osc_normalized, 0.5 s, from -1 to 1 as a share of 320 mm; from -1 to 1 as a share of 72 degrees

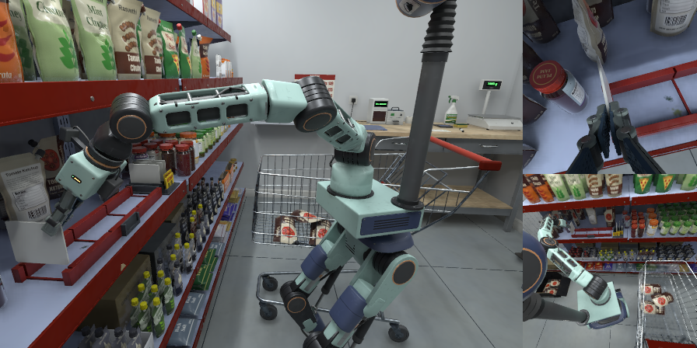R 805 198 1033, 62 -21 -76, -32 -95 0, 3. Base. Camera 546 798 1317, -24 -92 -32, -97 25 2

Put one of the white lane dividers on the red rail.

[-0.004, 0.007, -0.033, -0.003, 0.007, -0.004, 1.00, 0.000, 0.000, 0.000]
